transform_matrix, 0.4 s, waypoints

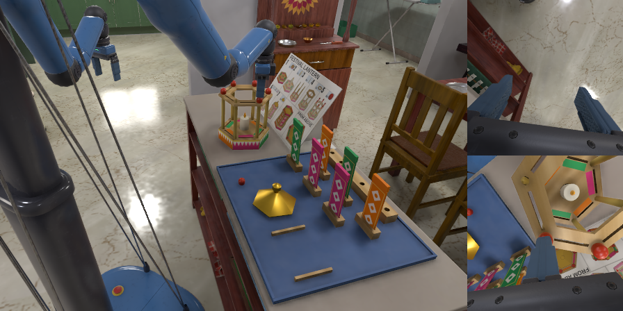R 646 -193 1042, 0 0 -100, 90 43 0, 0. L 481 418 1041, 0 0 -100, 0 100 0, 94. Base. Camera -376 -631 1535, 72 38 -57, 48 -87 3
right matrix: -0.430 0.903 0.002 0.646 0.903 0.430 0.002 -0.193 0.002 0.003 -1.000 1.042; gripper: 0.000
left matrix: -1.000 0.000 0.000 0.481 0.000 1.000 0.000 0.418 0.000 0.000 -1.000 1.041; gripper: 0.094
base: 0.000 0.000 0.000

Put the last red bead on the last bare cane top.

right matrix: -0.560 0.829 0.011 0.596 0.828 0.560 -0.016 -0.205 -0.019 0.000 -1.000 1.043
left matrix: -1.000 0.000 0.000 0.482 0.000 1.000 0.000 0.418 0.000 0.000 -1.000 1.041
